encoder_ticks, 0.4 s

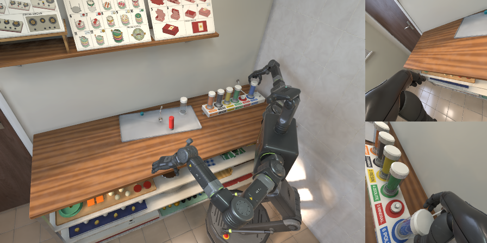R joints 116 102 -82 30 93 -84 -62, 141 -847 1019, 1 0 -100, 98 -19 0, 62, tips 15 8 124, 24 85 125, 6 85 125, -10 40 66, -21 39 59. L joints 117 66 -100 103 81 -71 38, 510 338 1110, 0 0 -100, -100 0 0, 96, tips 15 12 123, 21 -106 124, 4 -106 125, -13 -107 122, -28 -104 102. Torso joints 303. Base. Camera 267 958 2064, 20 -71 -68, -95 -31 4
3368,3208,1119,2393,3103,1093,1338,62,15,8,124,24,85,125,6,85,125,-10,40,66,-21,39,59,3383,2803,909,3215,2965,1240,2483,96,15,12,123,21,-106,124,4,-106,125,-13,-107,122,-28,-104,102,303,0,0,2048

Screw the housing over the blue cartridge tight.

3366,3207,1118,2392,3100,1094,1337,53,15,13,124,24,80,125,6,80,125,-10,40,66,-21,39,59,3383,2803,909,3215,2965,1240,2483,96,15,12,123,21,-106,124,4,-106,125,-13,-107,122,-28,-104,102,303,0,0,2048
